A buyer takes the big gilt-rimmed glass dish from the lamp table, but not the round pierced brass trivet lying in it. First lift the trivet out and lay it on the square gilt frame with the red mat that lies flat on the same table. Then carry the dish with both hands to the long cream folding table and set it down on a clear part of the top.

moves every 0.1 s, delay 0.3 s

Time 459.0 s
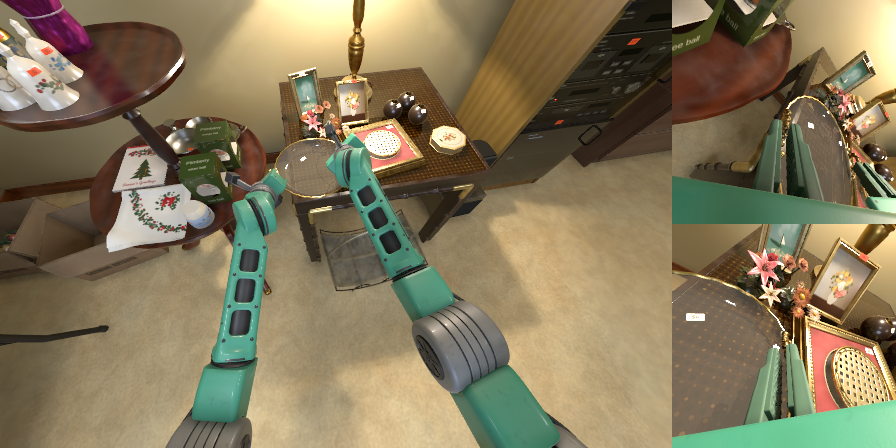C561 R503628392488553584568442545008e545594252 L452627362490549587575447539008e453609215

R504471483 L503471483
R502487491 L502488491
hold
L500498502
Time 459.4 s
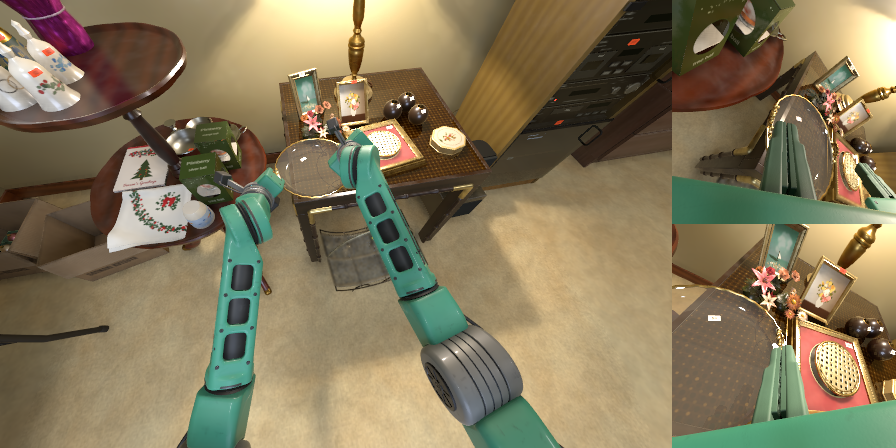C561 R505616383488552584568442545000e548597243 L454615354490549587575447539000e453611208

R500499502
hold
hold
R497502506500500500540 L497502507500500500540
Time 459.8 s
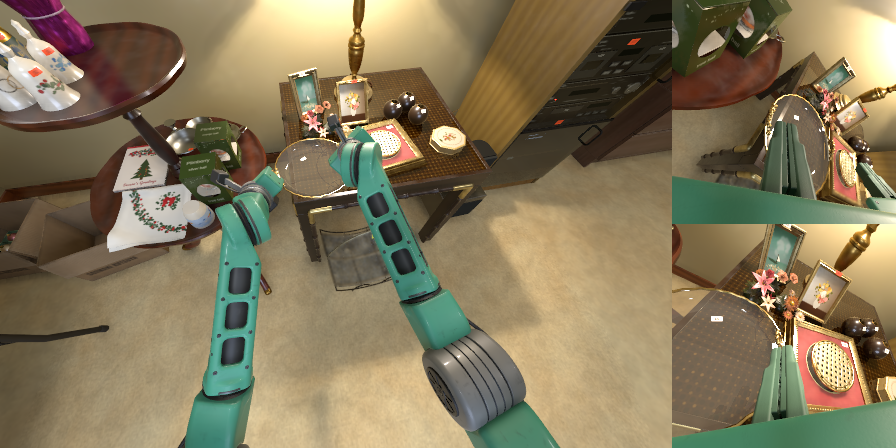C561 R505613381488553584568442545000e548597242 L454612352490549587575447539000e453611207

R494505514500500500540 L494505516500501500540
R491508522500501500540 L491508524500501500540
R490511526500501500540 L489512527500501500540
R491516523500501501540 L490517525501501500540
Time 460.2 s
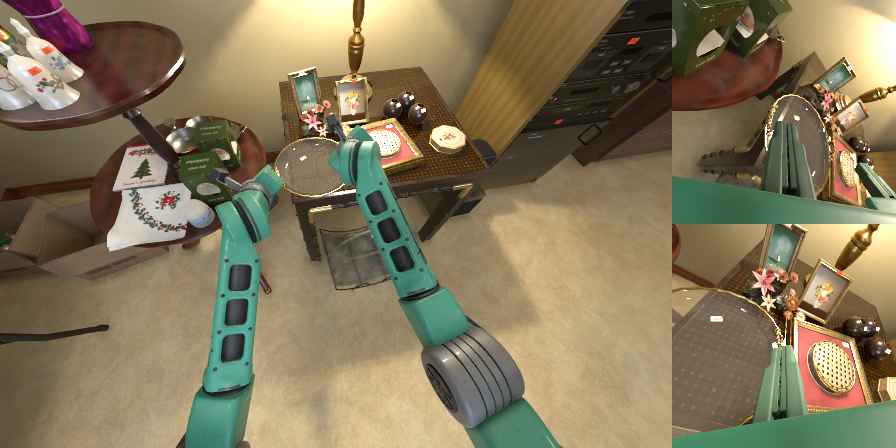C561 R504614383489553584568442546000e547596243 L454612354490549587575447539000e453610209

R493520517500501501535 L493521519501501500534
R496519510 L495520511500500500500
R497515506 L497515507
R499507503 L499507504
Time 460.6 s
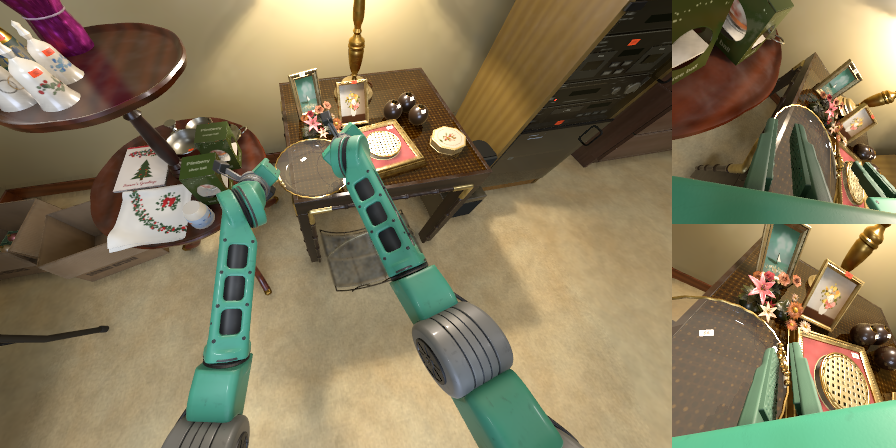C561 R501619393490553584569443544019e544592251 L450618364491549587576447537021e452608216

hold
hold
hold
hold
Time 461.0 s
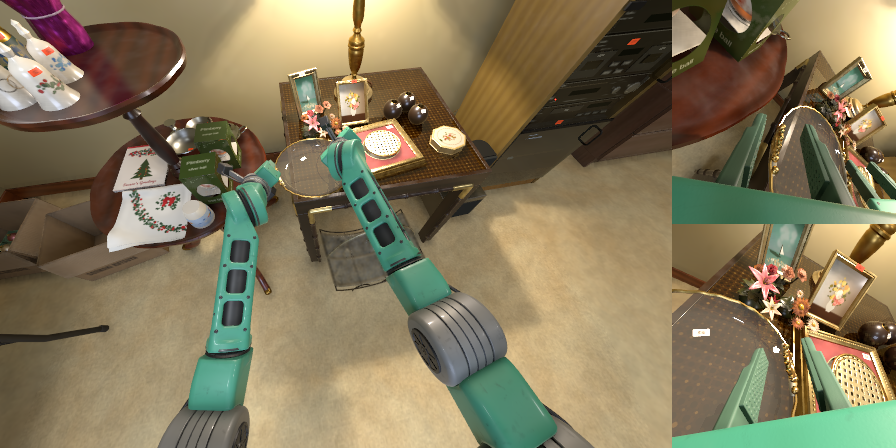C561 R500624395490553584569443544042e543590255 L448624367491549587576447537042e452608219

hold
R499500500
R499500500
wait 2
R503508506500500500460 L503508505500500500460
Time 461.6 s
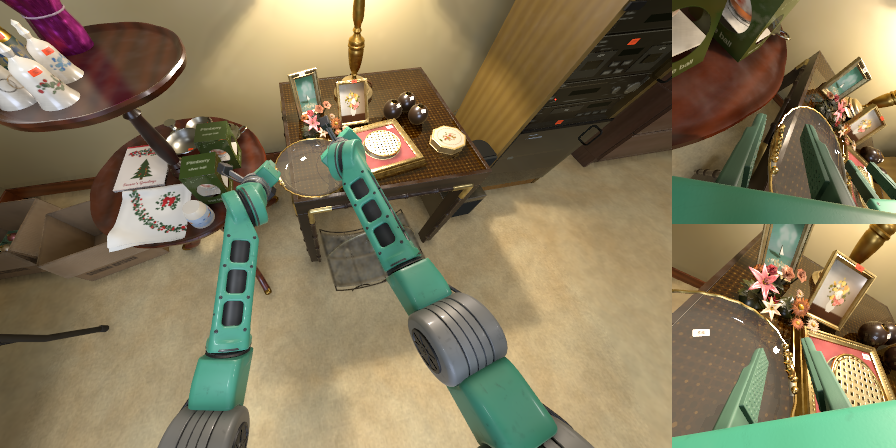C561 R500624395490553584569443544042e543591254 L449623367491549587576447537042e452608219

R506515511501500500460 L506515509500500500460
R508516513501500500460 L507517511500500500460
R507513511 L506513510
R504510507500500500462 L504511506500500500465
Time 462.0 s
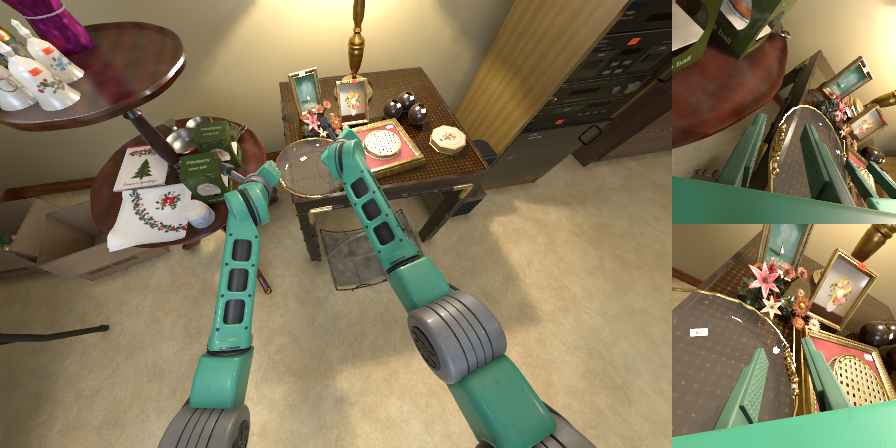C561 R500627397490553584569443544042e543590256 L449626369491549587576447538042e452608220

R501506503 L502506503
hold
hold
R501500500
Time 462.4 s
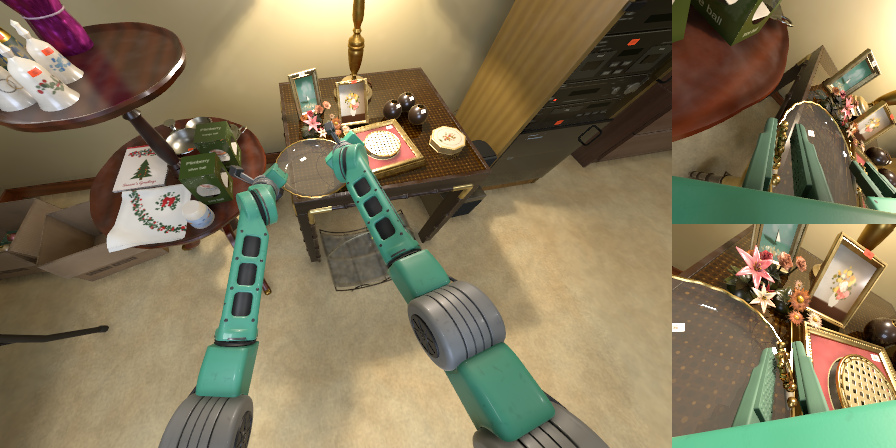C561 R503631401490552585569442544017e543589259 L452631372491549587576447537014e453607222

hold
hold
R501497499 L500496499
R501494497 L501493497
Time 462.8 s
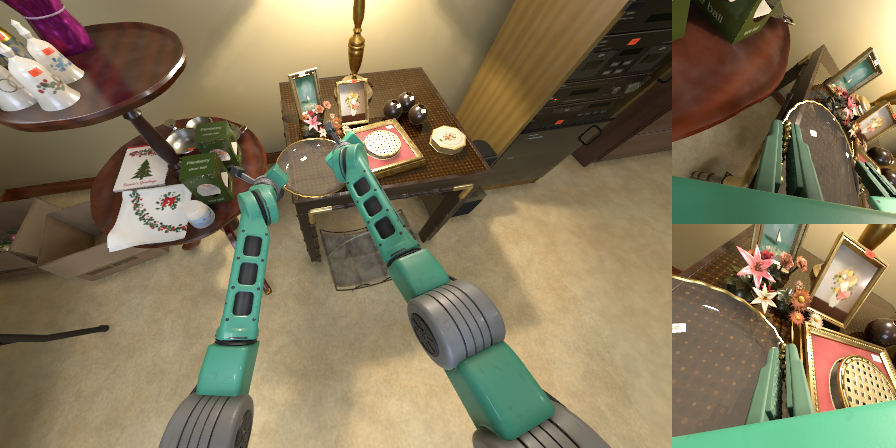C561 R503632401490552585569442544007e543589259 L452631372491549587576447538007e453607223

R502492494 L501491494
R502493491 L502492491
R503495485 L503495484
R504494479 L504493479
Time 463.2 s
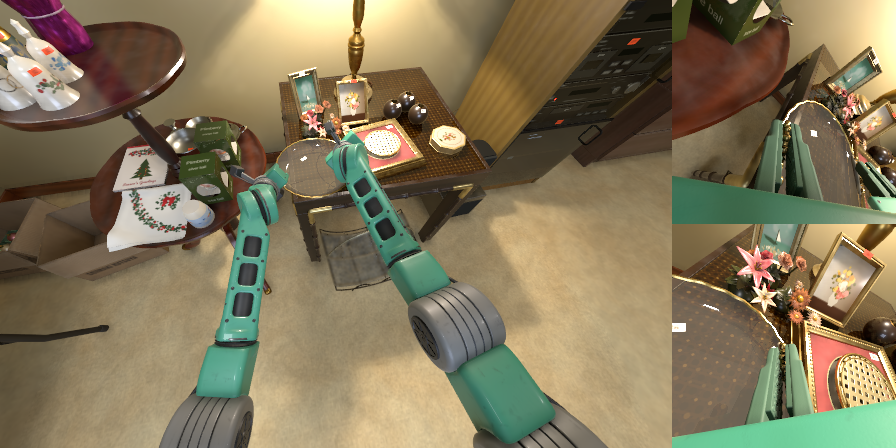C561 R503631400490552585569442544007e543590259 L452630371491549587577448538007e453607222

R505488478 L504487478
R504478482 L503477481
R503466485500500500500 L502465484
R503459485 L502458484
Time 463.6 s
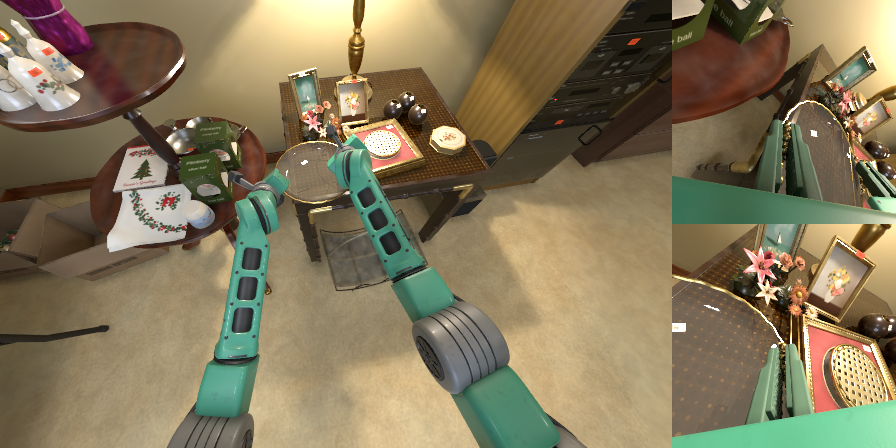C561 R504628392490552585569442544006e545594252 L453628364491549587577448538007e453610217

R504456481 L503456480
R506459476e505495484 L505459476e500500493
R507461472 L505460472
R506460471 L505460470
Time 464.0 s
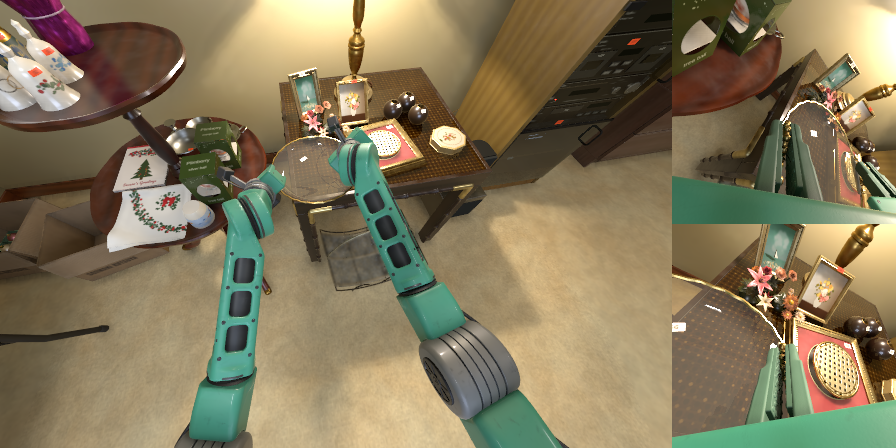C561 R505614384490552585569442544006e547596245 L454613355490549587577448538007e453610211

R506460469 L505460468
R507461467 L505461466
R507462466 L506462465
R508461465 L506461464
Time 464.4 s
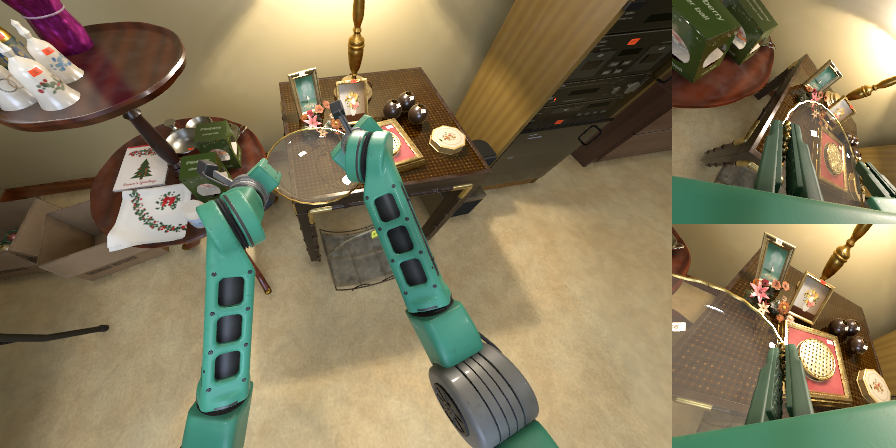C561 R508598372490552585568442544006e549595237 L457597343490549587577448538007e454611206

R508462466 L506462464
R507461466e501506494 L505461465e499487484
R507462466e498509498 L505461465e499485483
R507463466e498504498 L505462465e500489489
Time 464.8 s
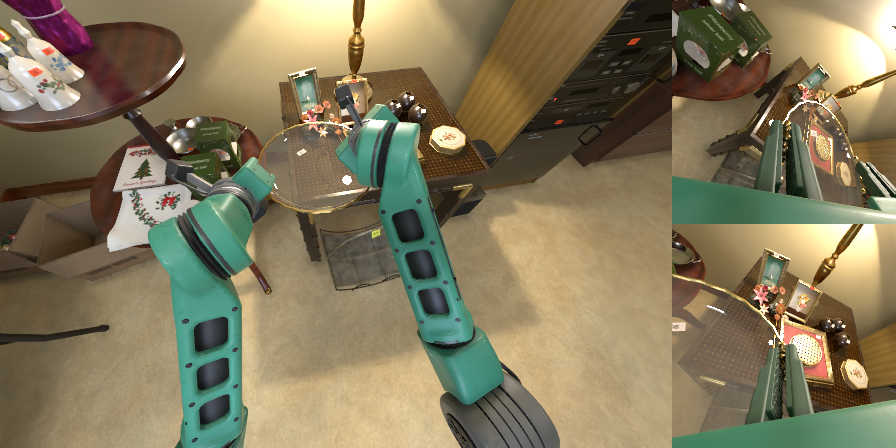C561 R510582356490552585568442544006e552595229 L459581328490549587577448538007e454609200

R507464468e498500499 L505464467e502495497
R507468472e497498501 L505468471e502497502
R506475480 L503475478
R504482487 L502482485
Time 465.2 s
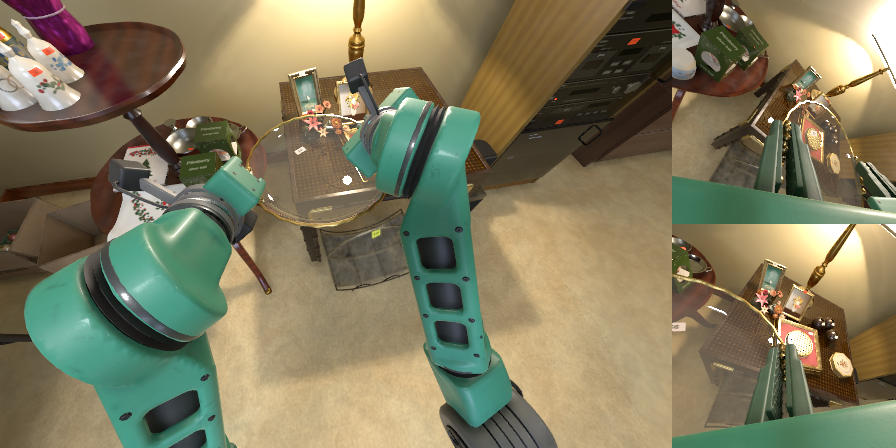C561 R513566341490552585568442544006e552597226 L462565312490549587577448538007e454604194

R503491494 L500490492
hold
hold
R502499502
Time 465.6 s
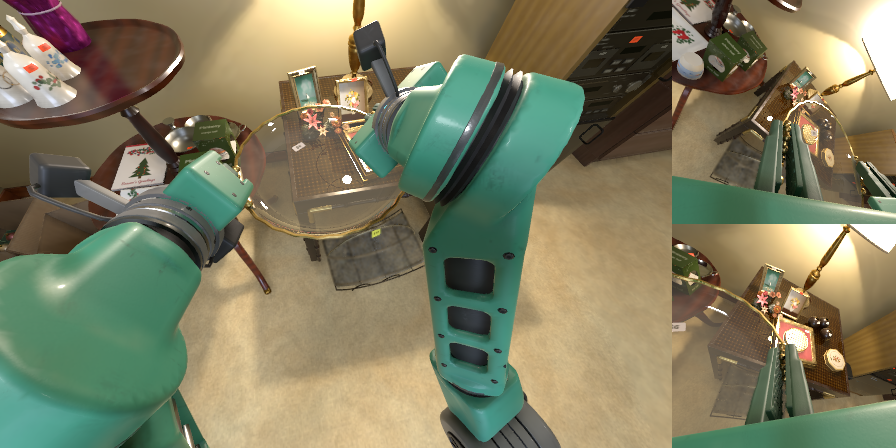C561 R514555333490552585568442544006e551594225 L463555304490549587577448538007e455601194

hold
L499499500 B499502502
B498507505
B496512509
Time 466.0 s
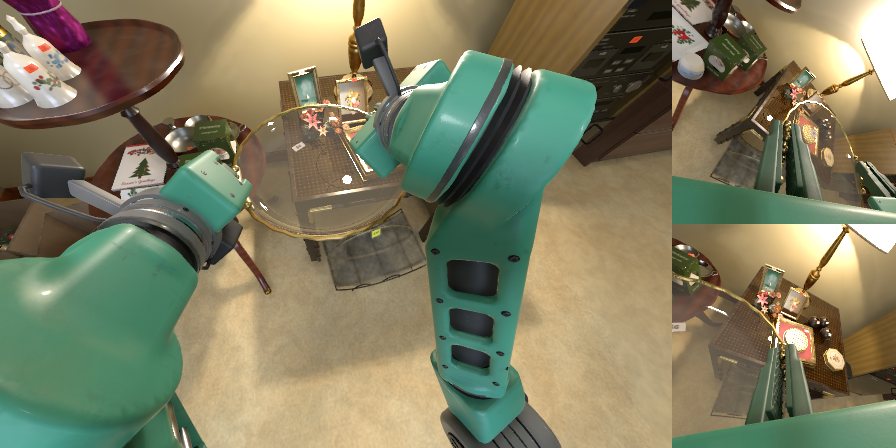C561 R514555332490552585568442544006e551594225 L463555303491549587577448538007e455600194

B494516513
B492520516
B490525519
B488530523
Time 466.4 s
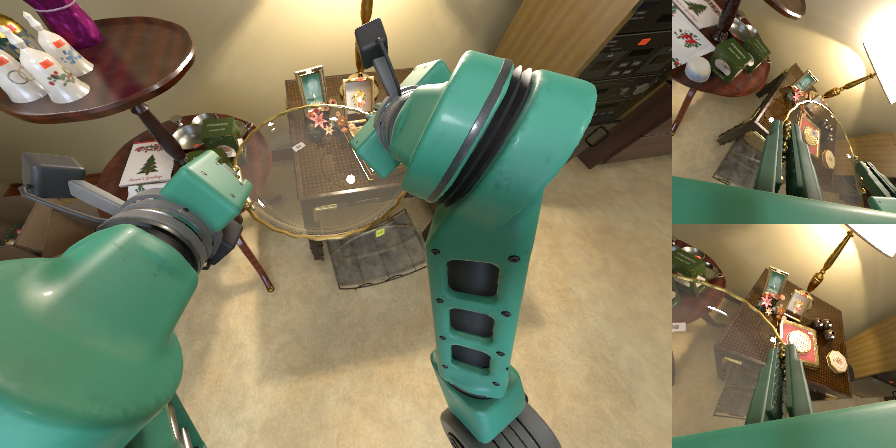C561 R514555332490552585568442544006e552594225 L464555303491549587577448538007e456600195

B487534527
B485537530
B483541533
B482545536
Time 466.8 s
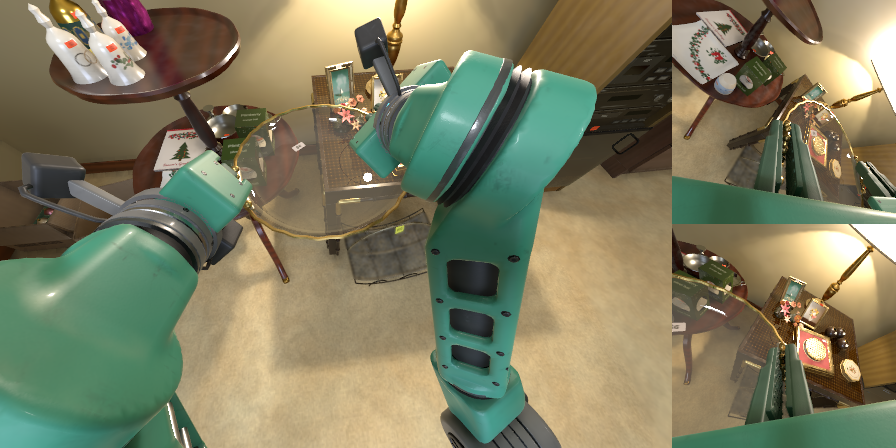C561 R514555332490552585568442544006e553594226 L464555303491549587577448538007e457600196

B480548538
B479552541
B478554543
B477556545
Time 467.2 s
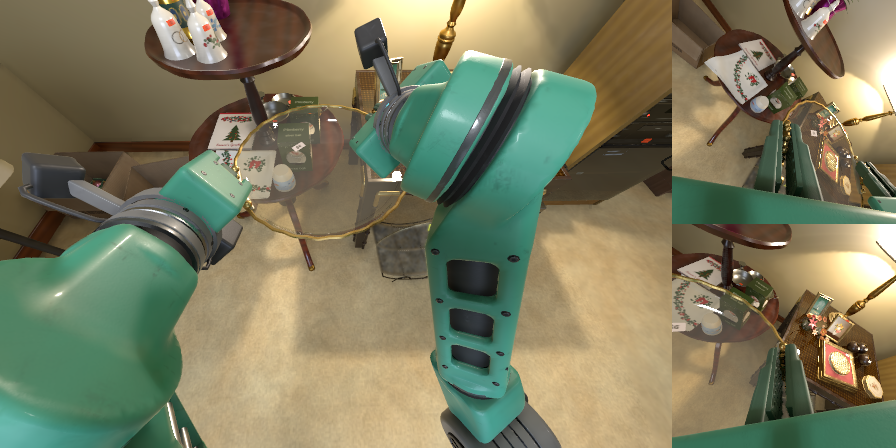C561 R514555332490552585568442544006e554594226 L464555303491549587577448538007e458600197

B475559547
B474562549
B473563550
B472565552
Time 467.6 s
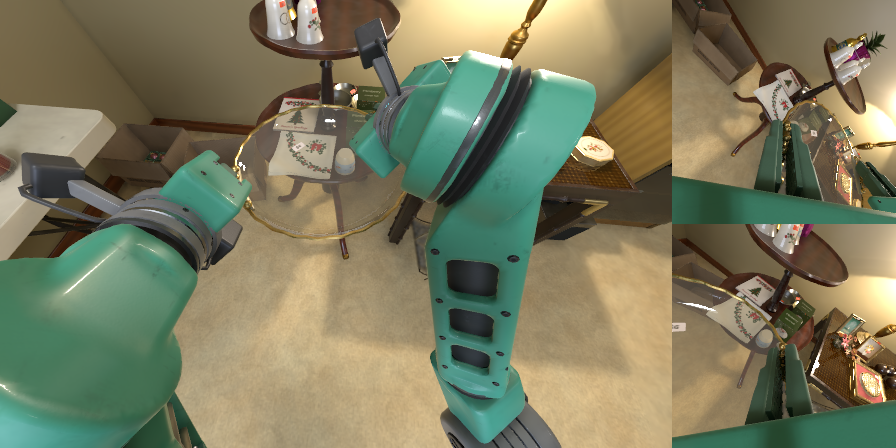C561 R514555332490552585568442544006e554594226 L463555303491549587577448538007e459601197

B472566553
B472566553
B471567554
B471568555
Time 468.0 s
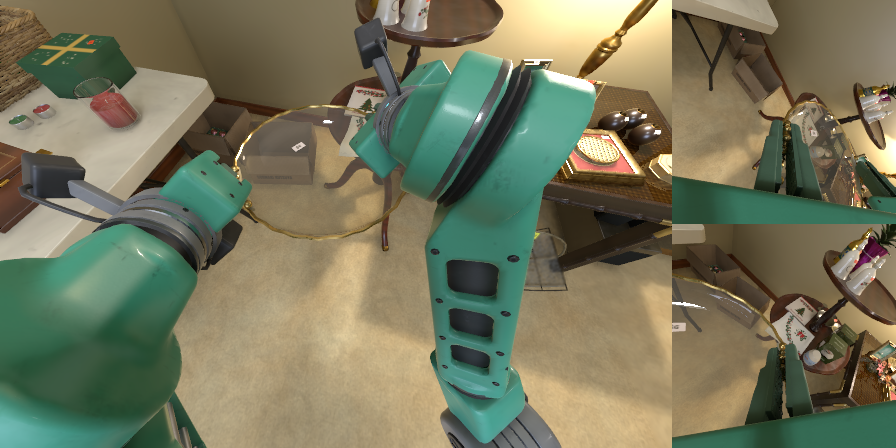C561 R514555332490552585568442544006e555594226 L463555303491549587577448538007e459601197

B471569555
B471568554
B471567554
B472566553
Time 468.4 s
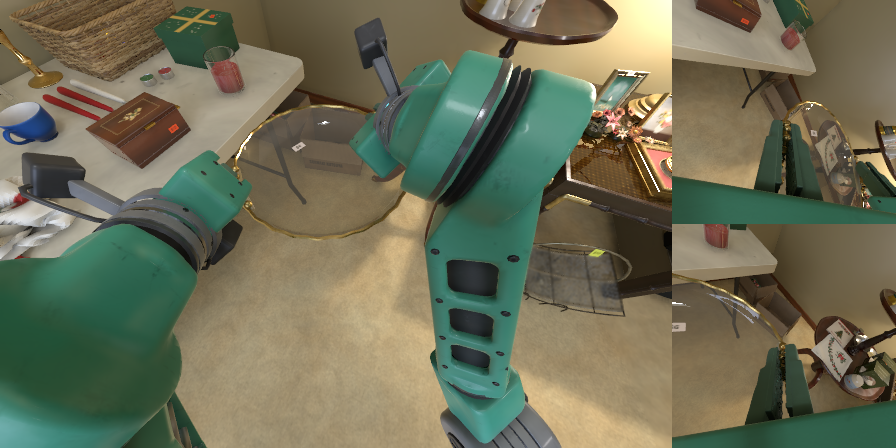C561 R514555332490552585568442544006e555594226 L463555303491549587577448538007e459601197

B473566552
B474563550
R502499502 B474562550
B475559548
